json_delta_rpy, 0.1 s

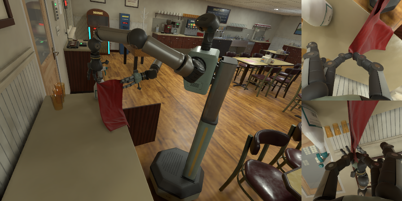R 540 251 1116, 69 69 -22, -67 72 18, 0, tips 0 -2 144, 23 77 145, 0 14 146, -23 77 145. L 650 374 1129, -1 -1 -100, -95 32 1, 0, tips 0 11 143, 23 -89 140, 0 -5 144, -23 -77 145. Camera -28 1111 1562, 31 -81 -49, -90 -41 11

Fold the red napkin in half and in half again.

{"right": {"position": {"x": -0.1, "y": 0.2, "z": 10.3}, "rotation": {"roll": -0.5, "pitch": -1.3, "yaw": 0.1}}, "left": {"position": {"x": 0.0, "y": 0.1, "z": 9.7}, "rotation": {"roll": -0.1, "pitch": 0.0, "yaw": -2.5}}}
